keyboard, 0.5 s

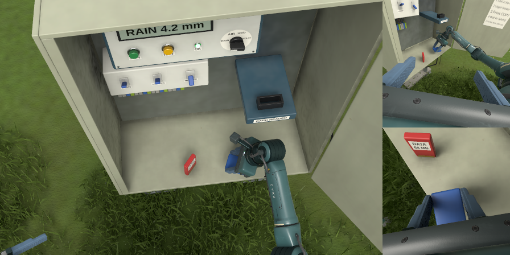R 79 1269 559, -48 85 22, 29 -8 95, 53. L -331 931 183, 78 31 55, 57 3 -82, 110. Camera 1343, -4 88 48, 100 4 0

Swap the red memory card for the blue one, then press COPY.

R> a23 r47 w14 i11 e13 j10 x13
